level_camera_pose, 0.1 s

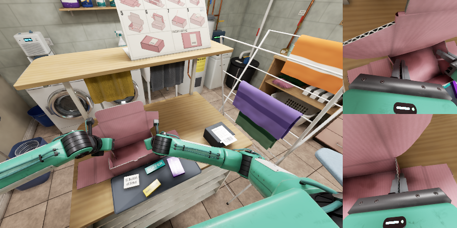R -102 598 454, -31 69 66, 91 0 43, 2. L -288 538 374, 8 82 56, 100 -8 -3, 3. Base. Camera 635, 0 67 74, 100 0 0
R475650364469569566591500543002 L428635343508582556600492497003 B500500500

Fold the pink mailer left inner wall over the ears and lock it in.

R474652364469568566590500543000 L420634338517584552598479501007
